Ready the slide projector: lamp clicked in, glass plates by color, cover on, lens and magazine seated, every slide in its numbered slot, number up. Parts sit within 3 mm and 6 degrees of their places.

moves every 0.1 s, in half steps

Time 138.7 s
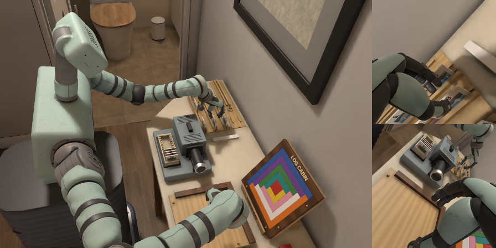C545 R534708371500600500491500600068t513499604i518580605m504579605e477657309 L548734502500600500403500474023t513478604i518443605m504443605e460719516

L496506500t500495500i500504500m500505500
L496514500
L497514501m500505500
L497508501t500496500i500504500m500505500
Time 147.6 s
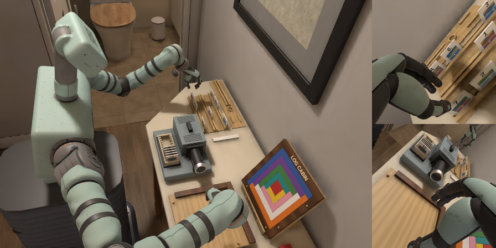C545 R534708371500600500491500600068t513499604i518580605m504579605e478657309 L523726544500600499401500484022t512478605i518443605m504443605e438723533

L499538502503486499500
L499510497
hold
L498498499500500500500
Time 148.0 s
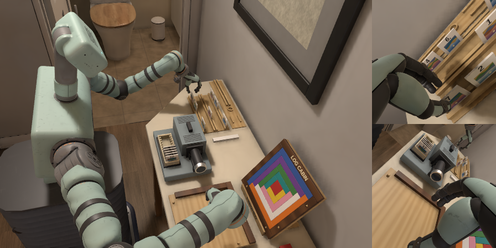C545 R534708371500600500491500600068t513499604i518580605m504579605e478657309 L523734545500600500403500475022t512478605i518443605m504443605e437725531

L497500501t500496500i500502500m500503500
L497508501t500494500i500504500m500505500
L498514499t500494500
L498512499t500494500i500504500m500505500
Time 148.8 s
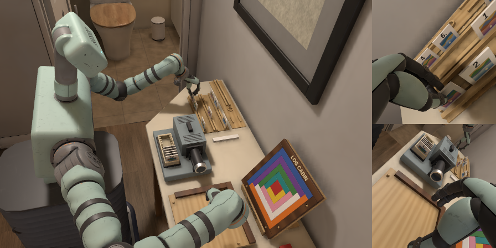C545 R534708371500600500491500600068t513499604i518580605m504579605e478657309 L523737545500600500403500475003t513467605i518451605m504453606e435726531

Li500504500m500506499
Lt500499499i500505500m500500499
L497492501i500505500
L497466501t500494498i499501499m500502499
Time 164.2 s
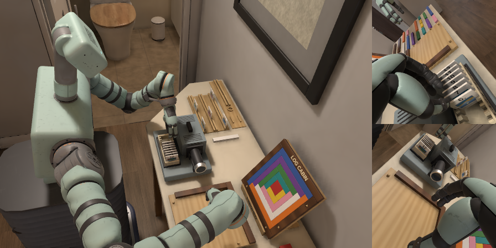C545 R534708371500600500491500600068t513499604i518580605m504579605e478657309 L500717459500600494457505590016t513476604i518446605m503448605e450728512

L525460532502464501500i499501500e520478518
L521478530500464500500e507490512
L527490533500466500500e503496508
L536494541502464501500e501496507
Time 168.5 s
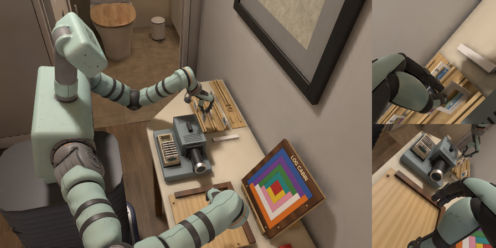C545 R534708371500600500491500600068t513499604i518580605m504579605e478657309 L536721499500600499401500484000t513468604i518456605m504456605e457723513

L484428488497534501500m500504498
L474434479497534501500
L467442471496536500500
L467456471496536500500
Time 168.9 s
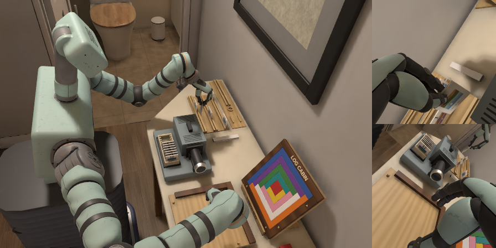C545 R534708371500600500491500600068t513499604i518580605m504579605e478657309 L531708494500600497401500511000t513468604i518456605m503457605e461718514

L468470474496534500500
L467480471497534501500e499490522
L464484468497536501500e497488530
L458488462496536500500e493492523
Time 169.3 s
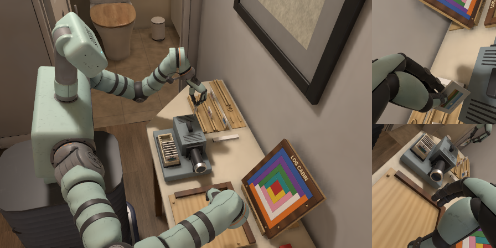C545 R534708371500600500491500600068t513499604i518580605m504579605e478657309 L524703487499600496407501537000t513468605i518456605m503457605e461715518

L453492455495534502500e492500512
L446494450495534502500e494504504
L445498448496536500500e494508499
L446500450496536500500e495510496
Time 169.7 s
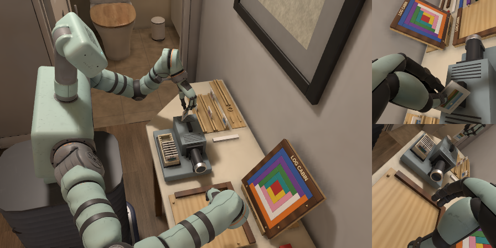C545 R534708371500600500491500600068t513499604i518580605m504579605e478657309 L513702476498600493420502560000t513468605i518456605m503457605e460716520

L449502454495536502500e495510491
L457506460495536502500e495512487
L465510466495534502500e495514482
L466522469497534501500e491522478
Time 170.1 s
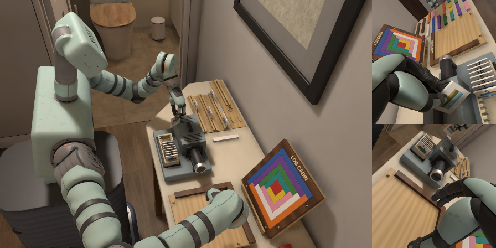C545 R534708371500600500491500600068t513499604i518580605m504579605e478657309 L504704467495600491439504579000t513468605i518456605m503457605e459718518

L466532469497536501500e484530473
L469546472496536500500e474538470
L474558479496534500500e467536480
L484558488497530501500
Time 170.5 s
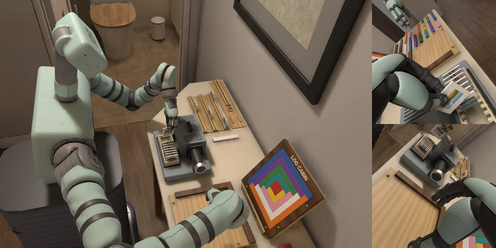C545 R534708371500600500491500600068t513499604i518580605m504579605e478657309 L498714461493599491462506592000t513468605i518456605m503457605e453726513

L491550496497526501500
L496528498
L497506501500504500500
L497498501t501492497
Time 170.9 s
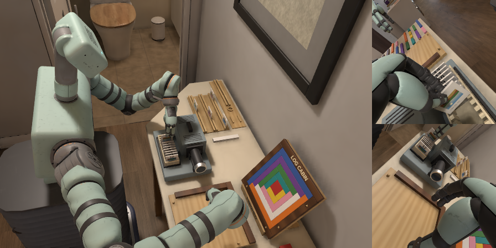C545 R534708371500600500491500600068t513499604i518580605m504579605e478657309 L497721460491599490473507596000t513468605i518456605m503457605e450729511

hold
L497498501500502500500
L500496500500510500500
L503496499500518500500
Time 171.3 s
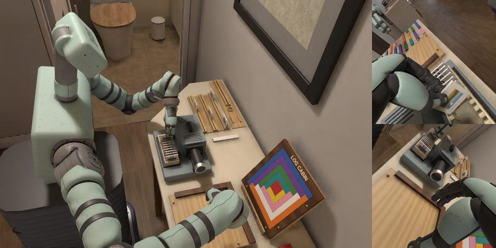C545 R534708371500600500491500600068t513499604i518580605m504579605e478657309 L497721460491599491477507597000t514468604i518456605m503457605e451728511

L502500501500514500500
L499502502
L497504501
L499504502
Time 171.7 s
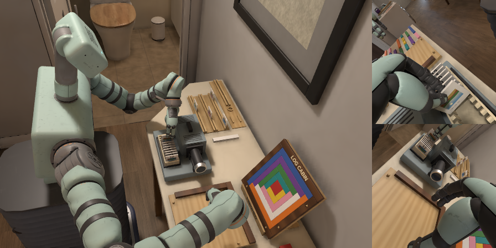C545 R534708371500600500491500600068t513499604i518580605m504579605e478657309 L498722460490599492483507598000t514468604i518456605m503457605e452728511

L501504503
L503502504
L499504502502500496500
L496506500503500493500
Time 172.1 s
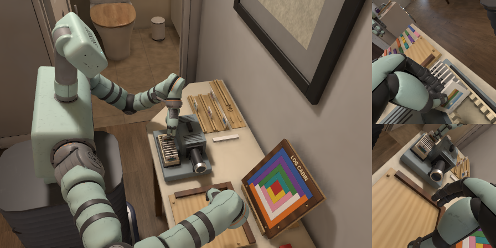C545 R534708371500600500491500600068t513499604i518580605m504579605e478657309 L498724460491599492483506598000t514468604i518456605m503457605e451729510

L489512499503500488500e481514493
L486516498503500484500e474520490
L489508499503500488500
hold
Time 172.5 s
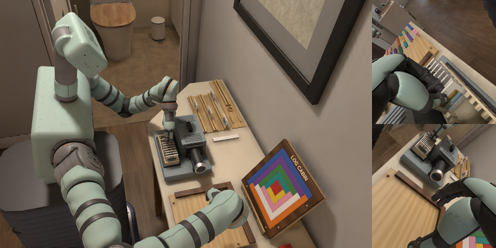C545 R534708371500600500491500600068t513499604i518580605m504579605e478657309 L497727459500600494483506598000t514468604i518456605m503457605e447732509

L499498502
hold
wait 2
L497496501t500496499i500502499m500502499
Lt501500500i500501500m500501500
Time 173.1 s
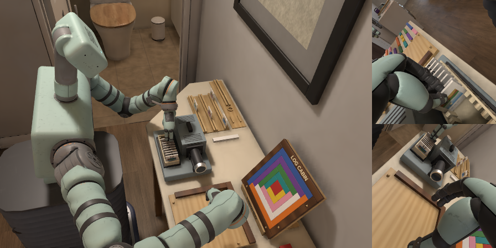C545 R534708371500600500491500600068t513499604i518580605m504579605e478657309 L497727460500600495483505598000t514468604i518456605m503457605e447732509

L497496501t500501500i500499500m500499500
Lt500502500i500498500m500498500
Lt500502500i500497500m500497500
L499492502498498499500t500503500i500497500m500497500
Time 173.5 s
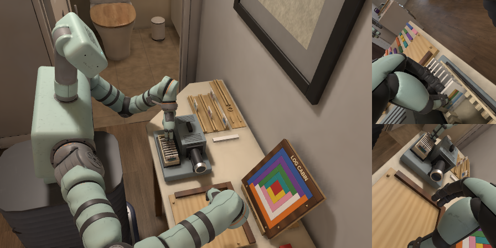C545 R534708371500600500491500600068t513499604i518580605m504579605e478657309 L497726460500600495483505598003t514470605i518454605m503455605e447732509

L501466507500490500500t499508500i500491500m500489500
L506440516500480500500i500491500m500489500
L515438534500472500500e528466535
L523452549500470500500
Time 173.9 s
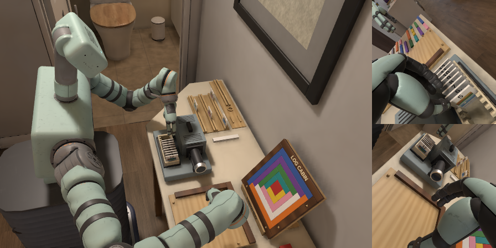C545 R534708371500600500491500600068t513499604i518580605m504579605e478657309 L499717463501600495470505595020t513477605i518445605m503444605e452726515

L528472558500468500500
L532488564502464501500
L539494576501464503500e492496516
L546496586500464500500
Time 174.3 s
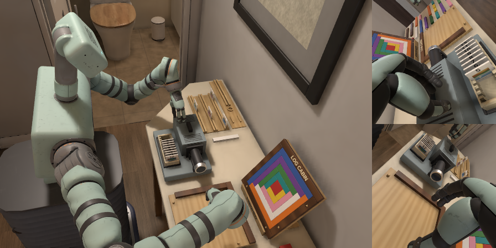C545 R534708371500600500491500600068t513499604i518580605m504579605e478657309 L505713475501600496449504586022t513478605i518444605m503443605e451723521

L548498589503464499500
L548498591502464501500
L548498591502464501500e506492505
L548498591503464499500e512494497
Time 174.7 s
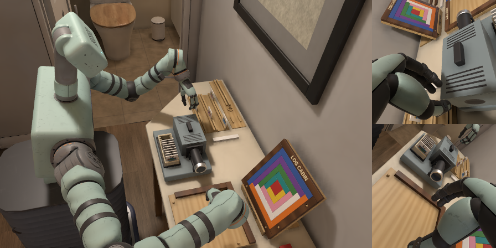C545 R534708371500600500491500600068t513499604i518580605m504579605e478657309 L518713497501600496425503567022t513478605i518444605m503443605e451721525

L548498591503464499500e514490498
L548498591503464499500e518484500
L548498591503464499500e522482500
L548498591503464499500e524478500
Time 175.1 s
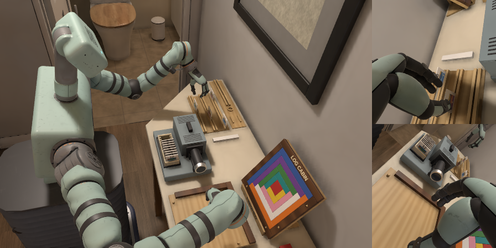C545 R534708371500600500491500600068t513499604i518580605m504579605e478657309 L528713515501600497412502547022t513478605i518444605m503443605e455718525

L548498591503464499500e525472503
L547498588504464500500
L539500576504464500500
L533504562503464499500
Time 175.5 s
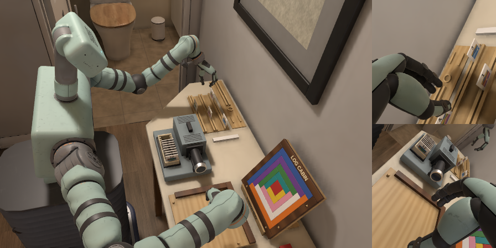C545 R534708371500600500491500600068t513499604i518580605m504579605e477657309 L539714536501600498402501518022t513478605i518444605m503443605e459711527

L528510553503466499500
L524520547503466499500
L525546545502466501500
L525570545502468501500
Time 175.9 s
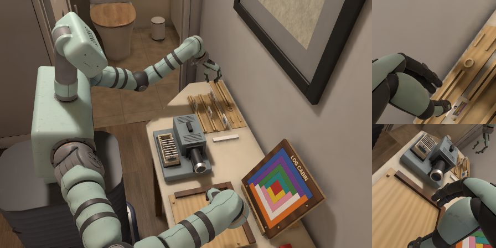C545 R534708371500600500491500600068t513499604i518580605m504579605e477657309 L546719547500600499400500492022t513478605i518444605m503443605e461709528

L516576532503470499500
L505570513503474499500
L501542503503486499500
hold
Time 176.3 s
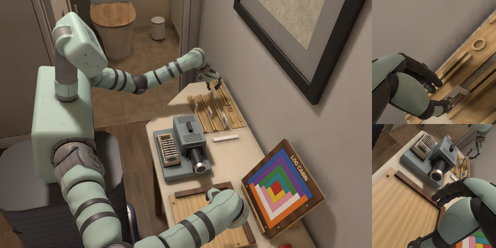C545 R534708371500600500491500600068t513499604i518580605m504579605e477657309 L548734552500600500403500475022t513478605i518444605m503443605e459712526

hold
hold
L496508498t500494500i499505500m500505500
L496516498
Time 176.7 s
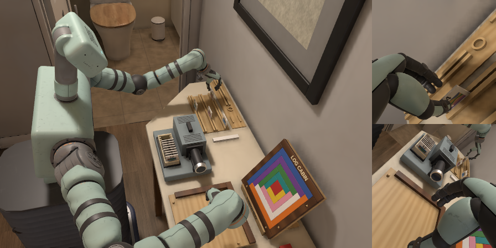C545 R534708371500600500491500600068t513499604i518580605m504579605e477657309 L548735551500600500403500475020t513477605i518444605m503444605e458713526

L497514501i500505500m500505500
L497508501t500495500i500506500m500506500
Lt500496500i500505500m500506500
Lt500496500i500506500m500506500
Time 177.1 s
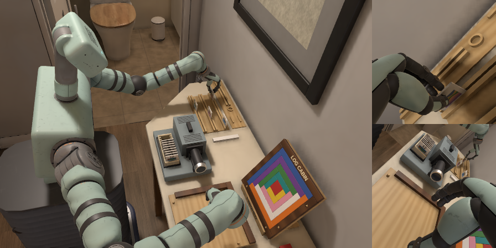C545 R534708371500600500491500600068t513499604i518580605m504579605e477657309 L548737551500600500403500475007t513471605i518451606m503451606e458714526

L497498501t500495500i500506500m500506500
Lt500495500i500506500m500506500
Lt500498500m500502500
L497492501t500495498i500504498m500501498
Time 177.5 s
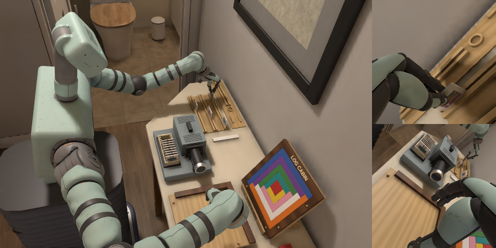C545 R534708371500600500491500600068t513499604i518580605m504579605e477657309 L548737551500600500403500475000t513469605i518456606m503456606e458714526

L497466501t501490496i499505497m500502497
L496434498i499503498m500502498
L494412495498512499500t501488496i499505498m500504499
L490400489497524501500t501489497
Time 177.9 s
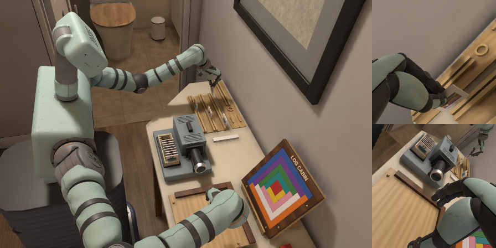C545 R534708371500600500491500600068t513499604i518580605m504579605e477657309 L548728551501600500403501476000t513469605i517458605m503456605e460710527

L482402472497530501500
L474416457497532501500
L469440452496534500500
L469464452496534500500
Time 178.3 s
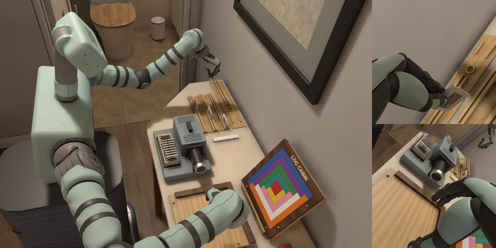C545 R534708371500600500491500600068t513499604i518580605m504579605e477657309 L543708543500600498400500502000t512469605i517459605m503457605e463706528

L467480449496534500500
L465488444496534500500
L457492431496534500500
L448496418495536502500e489528486
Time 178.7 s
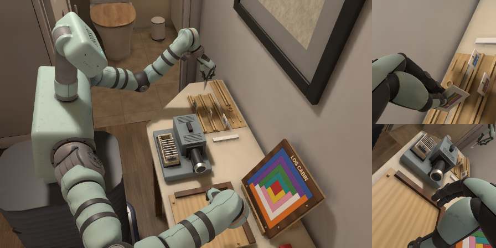C545 R534708371500600500491500600068t513499604i518580605m504579605e477657309 L537705532500600496403501524000t512469605i517458605m503457605e461709526

L446498413495536502500
L447500411495534502500
L445500410495534502500t502488496i500503499m501502499e473512520
L443500409495536502500
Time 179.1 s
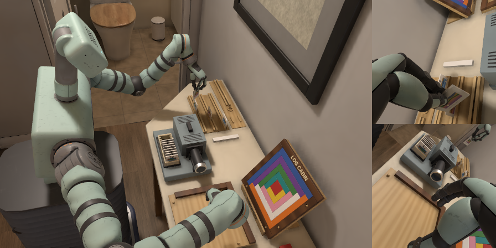C545 R534708371500600500491500600068t513499604i518580605m504579605e477657309 L526705513499600495412502548000t512469605i517458605m503457605e457714527

L443500411495536502500
L445500410495534502500
L445498410495534502500e499510488
L445498410495536502500e504512482
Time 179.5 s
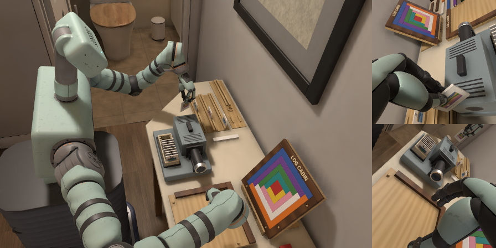C545 R534708371500600500491500600068t513499604i518580605m504579605e478657309 L514705494497600493428503569000t513468605i517458606m504456606e454716528

L445498410495536502500e507510481
L447498411495534502500e508508477
L454500425495534502500e509508476
L462508440495536502500e507512472
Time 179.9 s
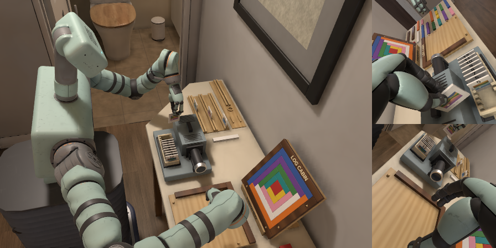C545 R534708371500600500491500600068t513499604i518580605m504579605e478657309 L503705474495600492448504586000t513468605i517457606m504456606e456718524

L468530447495534502500e496530463
L470552455495528502500e480546453
L480566473496520500500e467552453
L490564489497512501500e462546460
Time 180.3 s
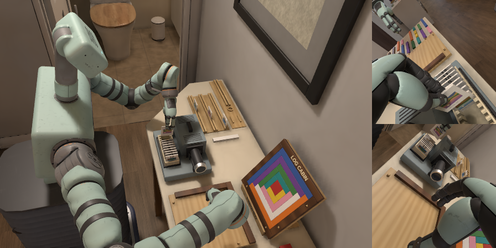C545 R534709371500600500491500600068t513499604i518580605m504579605e478657309 L497714464492599491469507595000t513468605i517457606m504456606e452726515

L495540497500506500500
hold
hold
hold
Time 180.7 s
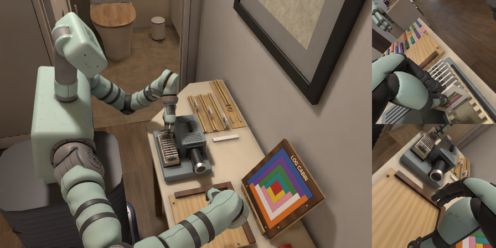C545 R534708371500600500491500600068t513499604i518580605m504579605e478657309 L496721463492599491473507596000t513468605i517457606m504456606e449730512

hold
L500496500505494503500
L499496497512490503500
L499498497
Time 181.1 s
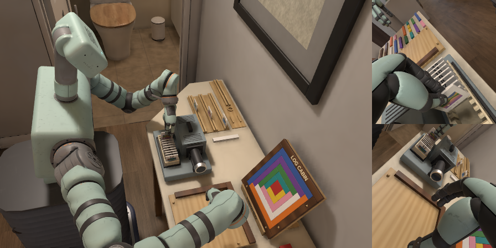C545 R534708371500600500491500600068t513499604i518580605m504579605e478657309 L496721462491599496469501595000t513468605i517457606m504456606e450728513

L498502499504498502500
L497504501
L499506502
L501504503
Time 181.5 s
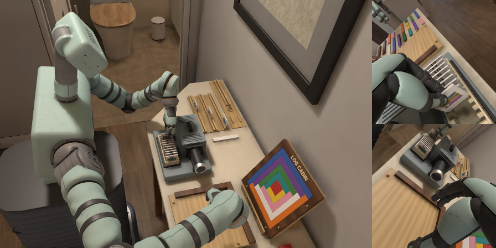C545 R534708371500600500491500600068t513499604i518580605m504579605e478657309 L496723462490599496469500595000t513468605i517457606m504456606e450728513

L503502504
L499504502500500496500
L494508499502500492500
L489512499503500488500e480514495
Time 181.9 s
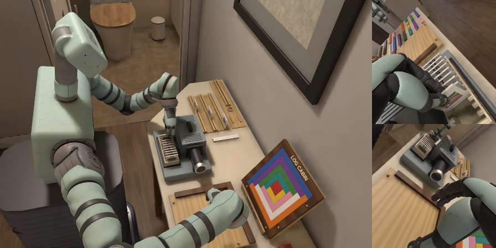C545 R534708371500600500491500600068t513499604i518580605m504579605e478657309 L497725462494600497469501595000t513468605i517457606m504456606e448730511

L487514498503500484500e475518492
L491510500503500488500
hold
hold
hold
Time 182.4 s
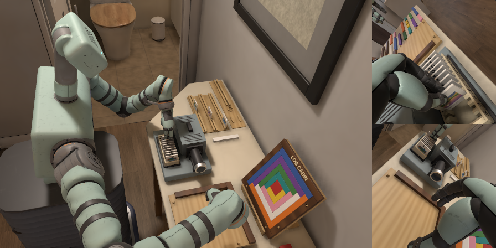C545 R534708371500600500491500600068t513499604i518580605m504579605e478657309 L496727462500600499469501595000t513468605i517457606m504456606e444733510

L497496501t501494498i500502499m500502499
Lt500501500i500499500m500501500
L497496501m500499500
L497496501t500501500i500498501m500498500
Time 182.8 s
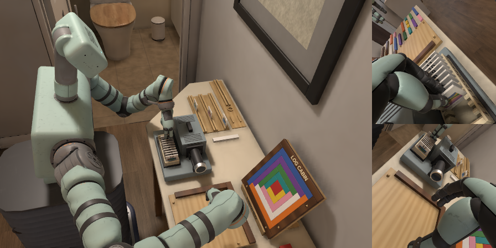C545 R534708371500600500491500600068t513499604i518580605m504579605e478657309 L496727462500600499469501595001t512471605i517458605m504456606e445733510

L497496501t500501500i500496501m500497500
L497492501500498500500t500502500i500495501m500496500
L503470504500490500500t500507499i500484500m500492500
L509448509500480500500t500509499m500490500
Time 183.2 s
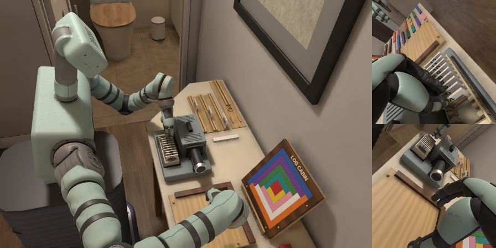C545 R534708371500600500491500600068t513499604i518580605m504579605e478657309 L496722463500600499464501593011t512474605i517451607m504450605e446731512

L522442519498472499500t500506499i500488499e535466523
L537448529498468499500i500496499e534468516
L541466530500466500500e524476509
L543482531500466500500e513488500
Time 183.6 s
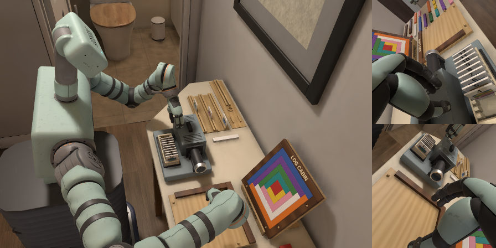C545 R534708371500600500491500600068t513499604i518580605m504579605e478657309 L505714468500600499442501582023t512479604i517443606m504443606e453724517

L554492536500466500500e511496490
L565496544501466498500e516496485
L570498549501464498500e517494484
L571498551501464498500e519492483
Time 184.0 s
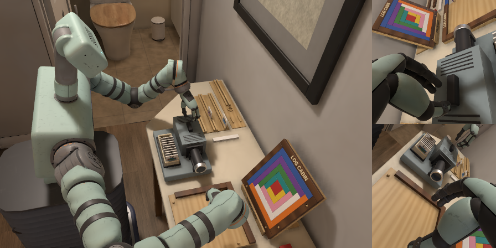C545 R534708371500600500491500600068t513499604i518580605m504579605e478657309 L519713478500600499423501564023t512479604i517443606m504443606e456722515

L571498551501466498500e523488480
L571498551501466498500e524486482
L572498549501464498500e527480486
L570498549503464499500e527476490
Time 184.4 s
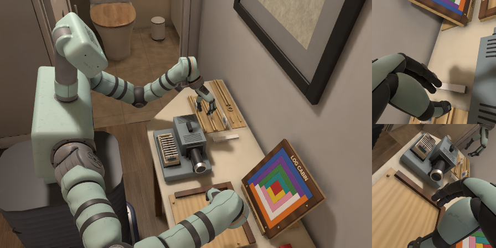C545 R534708371500600500491500600068t513499604i518580605m504579605e477657309 L536713488500600499409500541023t512479604i517443606m504443606e462719512

L568498548503464499500e526474492
L565500546501466498500
L555504539502466496500
L544506534504464497500
